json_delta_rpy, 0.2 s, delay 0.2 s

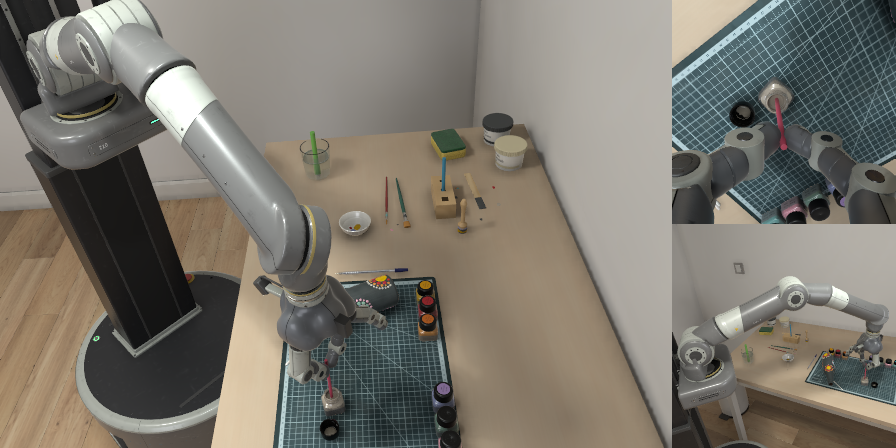R 777 -24 126, -2 8 -100, -13 99 8, 1, tips 0 -14 176, 30 106 171, 0 10 178, -30 106 171. Camera 1246 -362 893, -59 49 -65, 70 71 -9

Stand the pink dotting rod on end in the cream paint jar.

{}
